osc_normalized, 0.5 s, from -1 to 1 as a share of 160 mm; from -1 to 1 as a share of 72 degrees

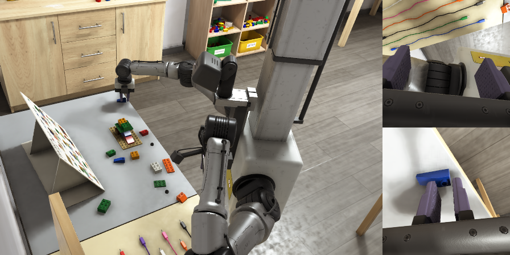R 525 -655 35, 0 0 -100, -99 -10 0, 20. L 200 222 427, 1 1 -100, 1 -100 -1, 94. Base. Camera 351 903 1182, -9 -76 -64, -99 2 11

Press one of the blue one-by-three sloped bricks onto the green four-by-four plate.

[0.000, 0.001, -0.015, 0.000, 0.000, 0.000, 0.99, 0.000, 0.000, 0.000, 0.000, 0.000, 0.000, -1.00, 0.000, 0.000, 0.000]
